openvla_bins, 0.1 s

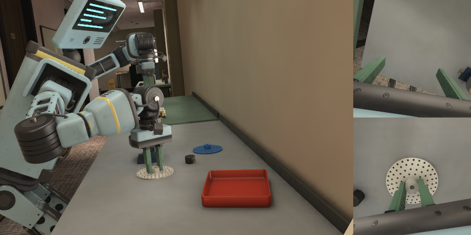R -65 149 1003, 8 98 17, -84 16 -52, 26. L -119 -119 1471, 9 98 17, 27 14 -95, 110. Base. Camera 333, -9 -98 -17

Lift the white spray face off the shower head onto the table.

128 128 128 128 128 128 1 128 128 128 128 128 128 255 128 128 128
